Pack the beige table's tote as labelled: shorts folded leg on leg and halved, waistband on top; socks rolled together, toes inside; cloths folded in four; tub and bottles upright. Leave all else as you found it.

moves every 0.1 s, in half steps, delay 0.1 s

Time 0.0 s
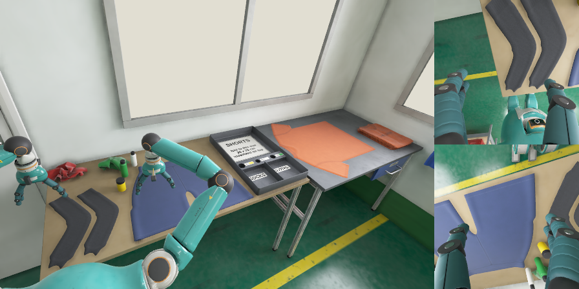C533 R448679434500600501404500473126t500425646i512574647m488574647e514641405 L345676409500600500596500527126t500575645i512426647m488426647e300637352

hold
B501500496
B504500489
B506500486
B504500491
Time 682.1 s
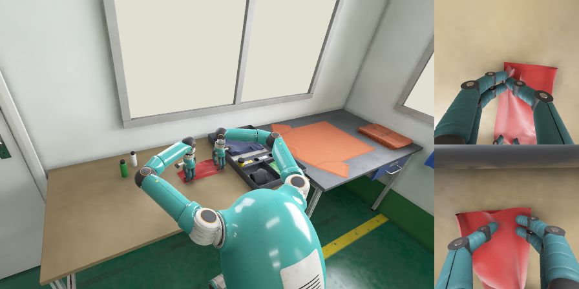C533 R519726536500600500552500415029t500476645i512523646m488523647e592665523 L476721499500600500441500581000t500507645i512493646m488493646e437668435

L492500496
Rt500499500
L497502500
hold
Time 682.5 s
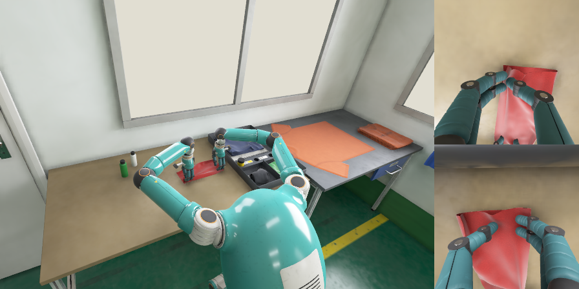C533 R518726536500600500552500415030t500476645i512523646m488523646e592665523 L475721498500600500442500582000t500508645i512493646m488493646e437668434

hold
hold
L498504507498502501500
Ri500502501 L497508512
Rt500499500 L498510514500504500500
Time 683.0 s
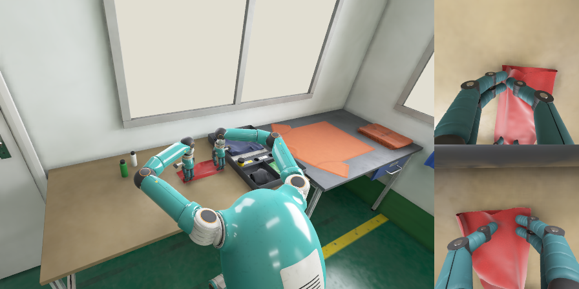C533 R518726536500600500552500415030t500476645i512523646m488523646e592665523 L475722500500600500443500582000t500507645i512493646m488493646e438669435

Rm500502501 L498510511500504500500
L499510508
L501510504m500502500
R501512502 L503510500
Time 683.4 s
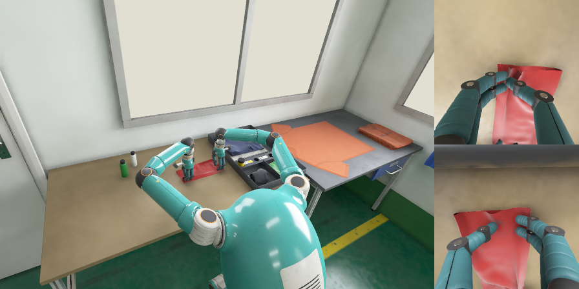C533 R518726536500600500552500415030t500475645i512523646m488523647e592665523 L474724501500600500444500583000t500507645i512494646m488493646e438670436

L503510500
R503510500
Li500502500m500502499
Rt500500501i500502502
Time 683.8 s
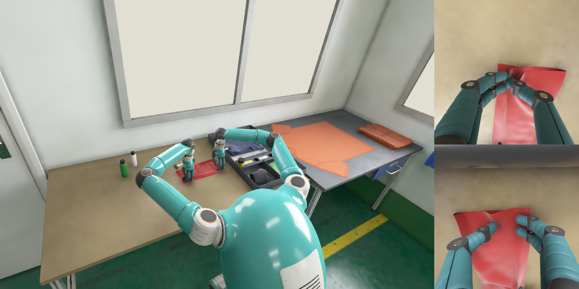C533 R518726536500600500552500415030t500475646i512523647m488523647e592665523 L475725501500600500444500583000t500507644i512494646m488494646e438671436

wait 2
Ri500503501 Lt500496498i500504498m500503499
L498502501t500489494i500509496m500509496
L498504501t500481490i500515493m500515493
L500504500t500479488i500516492m500516492
Ri500503501 L500504500
L497502502t500486492i500511494m500510495
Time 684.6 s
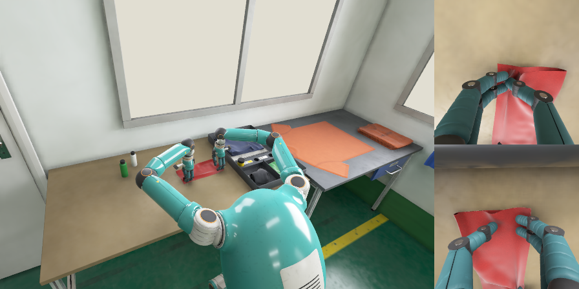C533 R518726536500600500552501415030t500476646i512523647m488523647e592665523 L475725501500600500444500583000t500506644i512495646m488496645e438671436

Rt500500499 L496500505t500498498i500501499m500500499
L495498506t500508501i500492501m500491501
L495500506i500493501m500492501
L495500506t500514502i500487501m500487501
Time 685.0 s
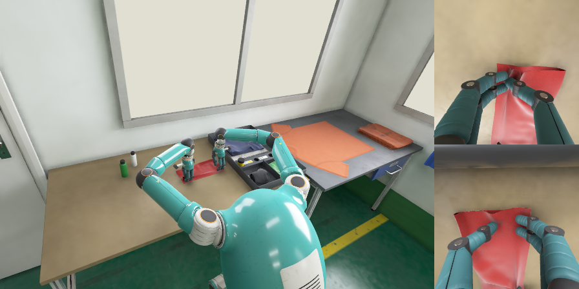C533 R518726536500600500552500415030t500476645i512523647m488523647e592665523 L474725502500600500444500583000t500509644i512492646m488492645e439671437

L498500507t500506501i500494501m500494501
L498500507t500508500i500492500m500492500
Ri500504501 L495500506t500504500i500496500m500496500
Rm500502500 L495500506t500506500i500494500m500493500
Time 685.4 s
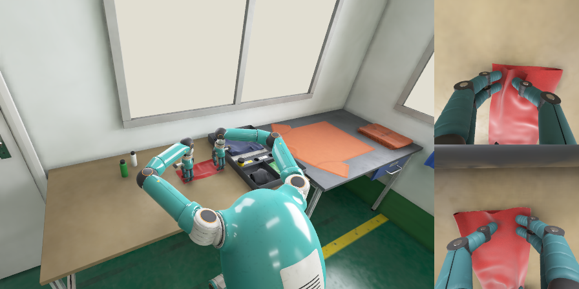C533 R518726536500600500552500415030t500476645i512523647m488523647e592665523 L473725503500600500444500583019t500519645i512482647m488483646e439671437

L498500507m500496500
L498500507t500505500i500495500m500495500
Rm500501500
hold
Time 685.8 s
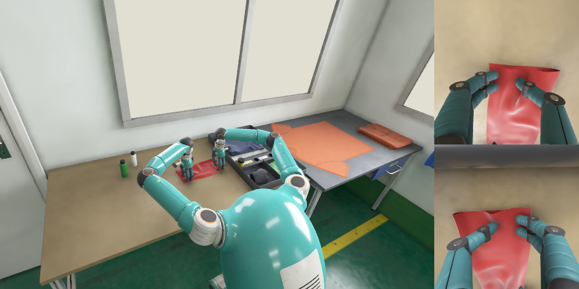C533 R518726536500600500552500415030t500476645i512523646m488524646e592665523 L472725505500600500444500583030t500524645i512477647m488477646e439671438

Rt500500501 L498502501
Ri500504502 Lm500499500
R501510502m500501501
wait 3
Rt500499500 L501502502499500498500
L501504502496500498500
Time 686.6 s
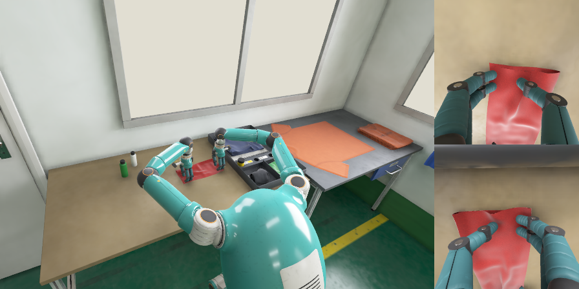C533 R518726536500600500552500415030t500476646i512524647m488524647e592665523 L472725505500600500444500583033t500526645i512475647m488475646e440671438

L498504501496500498500
L498506501t500504500i500496500m500497500
Rt500499500m500500501 L498506504
Rm500500501 L496506505t500507501i500495500m500496500
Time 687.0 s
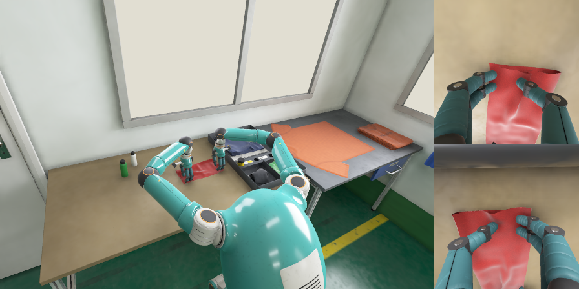C533 R518726536500600500552500415031t500476646i512523647m488524647e592665523 L472725505501600498444502583034t500526645i512474646m488474646e440671439

Rm500500501 L495504506t500509501i500494500m500495500
Rm500500499 L495506506t500510501i500494500m500494500
Rm500500499 L495506506t500511500i500494500m500494500
Ri500503501 L495506506t500510500
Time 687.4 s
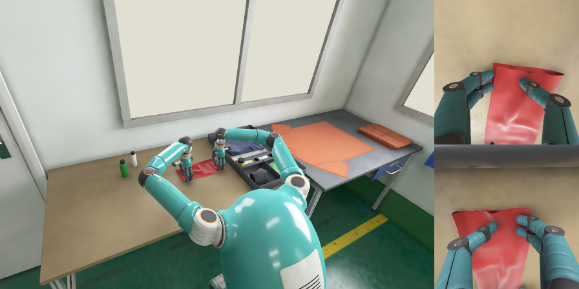C533 R518726536500600500552500415031t500475646i512523647m488523646e592665523 L472725506501600498444502583049t500534645i512468646m488468646e440672439

Rt500501500 L495506506t500512500i500495500m500495500
L495504506t500511500i500495500m500495500
Rm500500501 L495504506t500511500i500495500m500494500
L495506506t500509500i500494500m500494500
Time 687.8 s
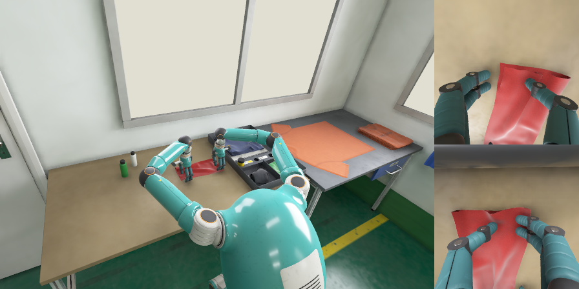C533 R518726536500600500552500415030t500476645i512523646m488523646e592665523 L471725507501600498444502583063t500544645i512463646m488464646e441672440

L495504506t500508500i500495500m500494500
L493504508t500508500i500494500m500493500
Rm500501500 L493506508i500495500
Rt500499500 L494506505t500506500i500494500m500494500
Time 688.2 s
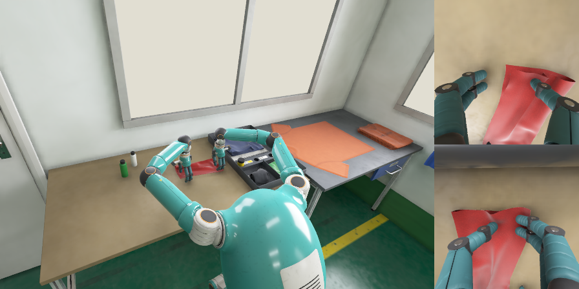C533 R518726536500600500552500415029t500476645i512523646m488522647e592665523 L470726509501600498445502583077t500551645i512457646m488457646e442672441

Ri500503502 L494506505t500506500i500495500m500495500
Rm500502500 L492504506t500506501i500495500m500495500
L492506506t500507500i500495500m500495500
L492506506t500505500i500496500
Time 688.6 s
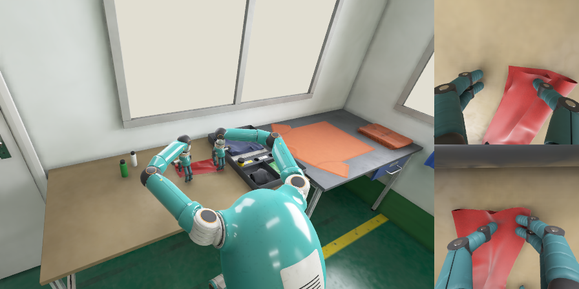C533 R518726536500600500552500415030t500476645i512523647m488523646e592665523 L469726510501600499445502583087t500555645i512451646m488451646e442672441

Rm500502501 L492506506t500506500i500495500m500496500
Lt500505500
L494506502
R504512502 Lt500503500i500499500
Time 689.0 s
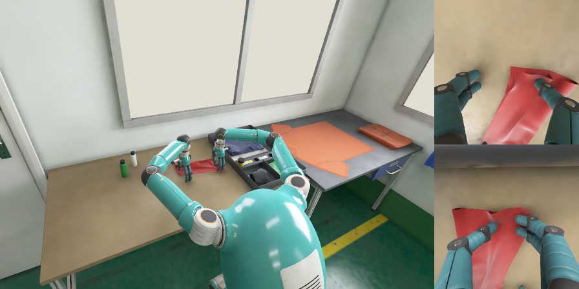C533 R518726536500600500552500415030t500475645i512522647m488523647e592665523 L469725511501600499445501584094t500558646i512446647m488447646e443672442

Ri500505501 Lt500502500
hold
Lt500501500
hold
Ri500505502 L498500501500500500500t500499500i500501500m500501500
Rt500501500 L497498500t500498500m500500501
L496496501t500499500m500501500
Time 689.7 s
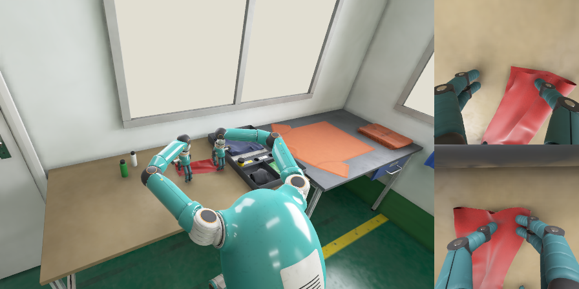C533 R518726536500600500552500415030t500475645i512523646m488523647e592665523 L469725511501600500446501584093t500557646i512446647m488447646e442672441

L497492500t500495500i500503500m500504500
L498488501t500496500i500503500m500503500
L498492504500502500500t500494500i500504500m500503500
L497498510500504500500t500488500i500510500m500508500
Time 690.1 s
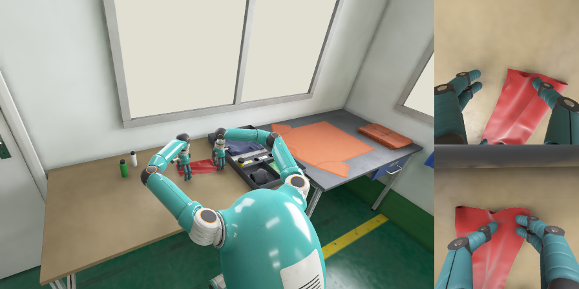C533 R518726536500600500552500415030t500476645i512523647m488523647e592665523 L468723511501600499446501584086t500553646i512449646m488450647e442671441

Rt500499500 L497502510498504501500t500497500i500504500m500503500
L497502510498504501500t500499500i500505500m500505500
L497502510500504500500t500501500
L494502509500504500500t500499500i500505500m500505500
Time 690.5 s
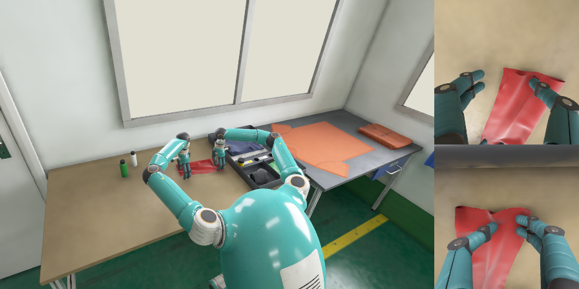C533 R518726536500600500552500415030t500476645i512523647m488523647e592665523 L467723513501600499448501586076t500548646i512455646m488455647e444671443

Ri500505501 L494502509500504500500t500497500
L497500510500504500500t500492500i500505500m500505500
Rm500501500 L497500510501504502500t500496500i500505500m500505500
Ri500505502 L497502510501504502500t500493500i500505500m500505500
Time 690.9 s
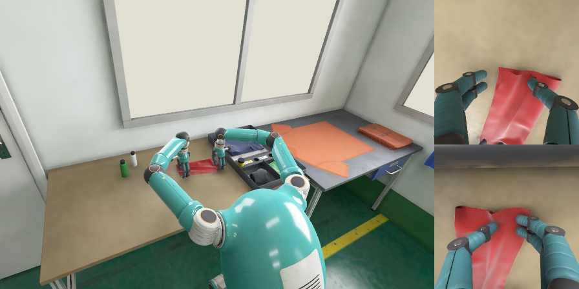C533 R518726536500600500552500415031t500476645i512523646m488523647e592665523 L466723515500600499451501587065t500543646i512460647m488460647e445671444

Ri500505502 L497502510500504500500i500505500m500505500
L495500511500504500500t500495500i500505500m500505500
L494500509500504500500t500495500i500505500m500505500
R503510500 L496502508500504500500t500495500i500505500m500505500
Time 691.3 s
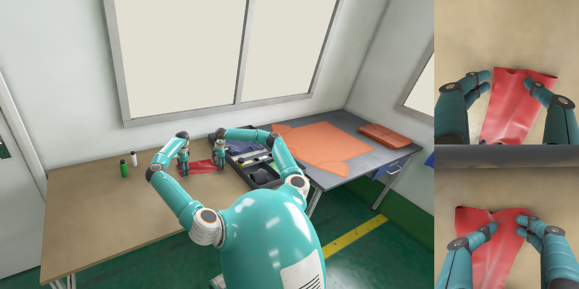C533 R518726536500600500552500415031t500476645i512523646m488524646e592665523 L465724517500600499454501589053t500537646i512466647m488466647e446671445

Rt500500501m500500501 L497502510500504500500t500495500i500505500m500505500
L497502510500504500500t500495500i500505500m500505500
L495500511500504500500t500495500i500505500m500505500
L494500509500504500500t500494500i500505500m500505500
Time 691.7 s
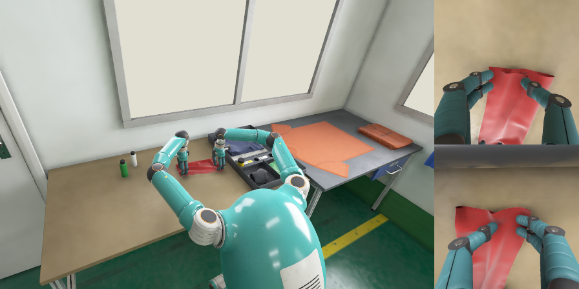C533 R518726536500600500552500415030t500476646i512524647m488523647e592665523 L465724519500600499457501590043t500532646i512471647m488471647e448672447

Rt500499500 Lt500497500i500501500m500501500
Lt500492498i500505499m500505499
Lt500499500i500501500m500501500
Lt500494498i500505499m500505499
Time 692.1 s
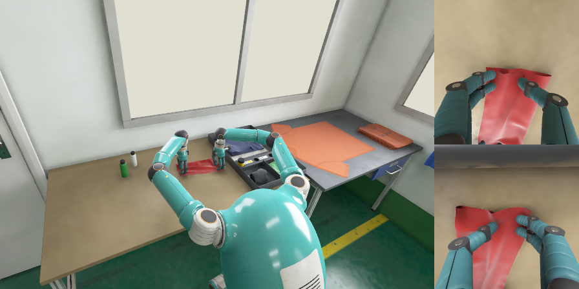C533 R518726536500600500552500415031t500476646i512524647m488523647e592665523 L464724519500600499458501591033t500525645i512475646m488475646e448672447

Ri500504502 Lt500501500i500500501m500500501
L501502502m500499500
L503502500502502499500t500501501m500500501
L506502501502506499500t500502501i500501500
L506502501500506500500t500497500i500504499m500503499
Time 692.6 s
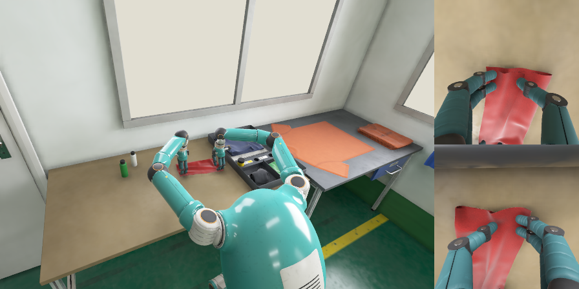C533 R518726536500600500552500415030t500476646i512523647m488523647e592665523 L465724519501600500459501591033t500526645i512475647m488475647e448672447

L506504501500506500500t500498500i500502499m500502499
Rt500500499m500501500 L504504499501506502500t500496499i500503499m500503499
Ri500505501 L504504499501504502500t500501500i500499500m500499500
L503502500500502500500t500500501i500500501m500500501
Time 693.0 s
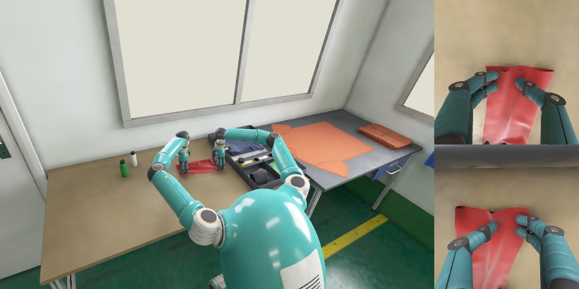C533 R518726536500600500552500415030t500476645i512523647m488523647e592665523 L466725519500600500463500593029t500524645i512478646m488478646e448672447

Lt500501501
hold
Rt500500501
Rt500499501i500502501
Rt500503500i500498500m500497500 L500504500
Rt500507498i500494499m500494499 L500508500
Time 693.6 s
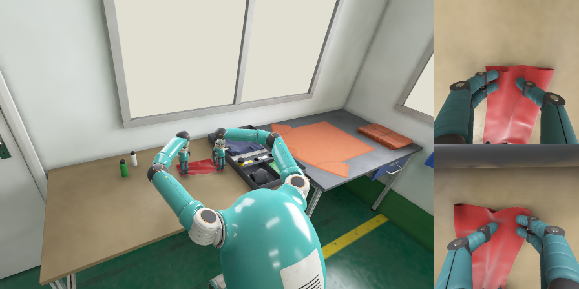C533 R518726536500600500552500415030t500476645i512523646m488523647e592665523 L466725519500600500463500593029t500524646i512478647m488477647e448672447

Rt500508498i500494499m500493499 L498508501
R502508503t500505499m500495499 L498508501
Rt500501500m500498500 L500510500t500499500
R500508503 Li500499499m500500499
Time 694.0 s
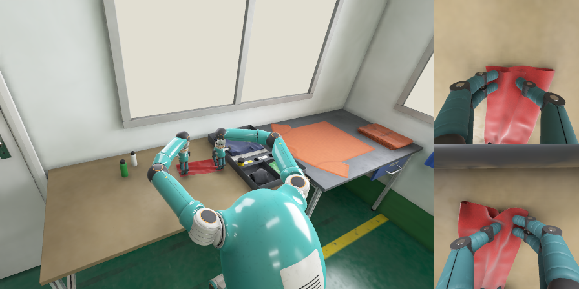C533 R519726536500600500552500415018t500482644i512517645m488517645e592665523 L466725519500600501463499593029t500523646i512477646m488478646e448672447

Rt500499501i500500501 L498510501
R500510503t500498501i500501501
Rm500501501 L500510500
Lt500498500i500502501m500502501
R501508502t500498501 Lt500495499i500502500m500503500
Rt500497501i500502501m500502501 Lt500489497i500506499m500507499
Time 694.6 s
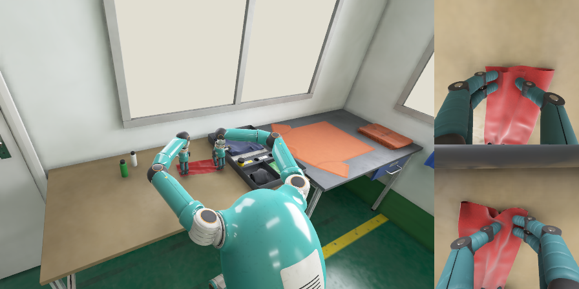C533 R519726536500600500552500415019t500482644i512517645m488517646e592665523 L466725519500600501463499593026t500522645i512478646m488479646e447672447

Rt500497501i500503501m500503501 Lt500486495i500509497m500509497
R500510503t500499501i500502501m500501501 L498510501t500489496m500508498
Rt500499501m500502501 Lt500494498i500506499
L498508501t500500501i500502501m500501501
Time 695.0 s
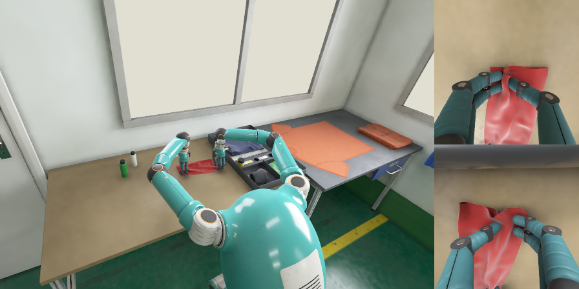C533 R519726536500600500552501415020t500481645i512518646m488518646e592665523 L466726519500600500463500593005t500509641i512486644m488487644e448673447

Rt500502499i500498500m500498500 Lt500503502i500499501m500499501
R500508500t500504499m500497500 L498510501i500498502m500498502
Rt500503499m500498500 Lt500503502
R501510502t500503500i500498500m500498500 Lt500503502i500498502
